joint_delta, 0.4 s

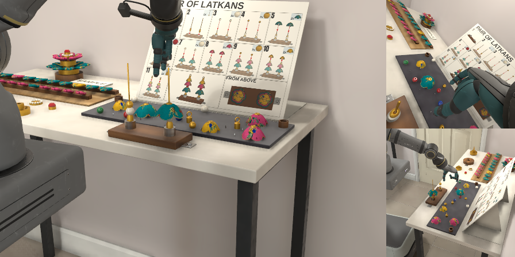R joints 69 45 69 102 -38 31 -1, 542 -59 135, -5 11 -99, 97 22 -2, 41, tips 13 2 105, 12 76 106, 5 36 62. Torso joints 464. Camera -422 -512 344, 88 35 -31, 36 -93 0

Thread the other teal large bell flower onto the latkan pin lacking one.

R348671453357426513325499t500500500i500500500m500500500
